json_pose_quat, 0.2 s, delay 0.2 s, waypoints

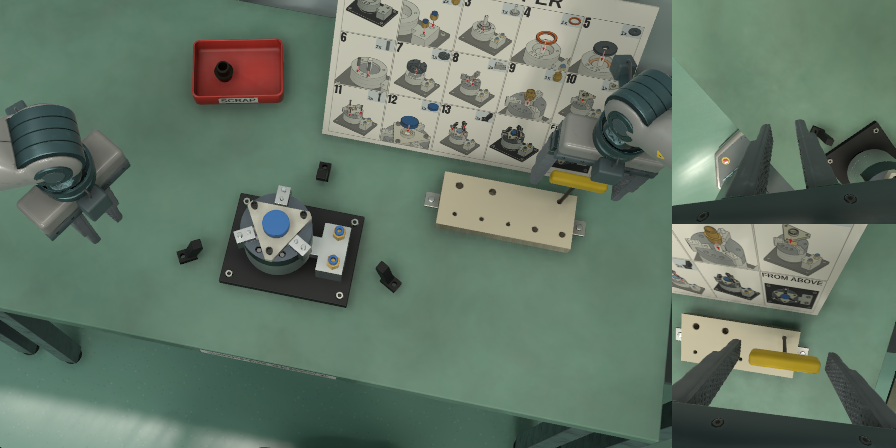R 633 -326 111, 4 5 -100, -7 -100 -5, 105. L 474 305 159, 0 0 -100, 83 -56 0, 29. Base. Camera 119 -40 1328, 32 3 -95, 13 -99 1
{"right": {"position": [0.633, -0.326, 0.111], "rotation": [0.024, -0.999, 0.036, -0.018], "gripper": 0.105}, "left": {"position": [0.474, 0.305, 0.159], "rotation": [0.001, -0.884, -0.468, -0.002], "gripper": 0.029}, "base": [0.000, 0.000, 0.000]}

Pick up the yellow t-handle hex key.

{"right": {"position": [0.633, -0.327, 0.103], "rotation": [0.025, -0.999, 0.037, -0.019]}}
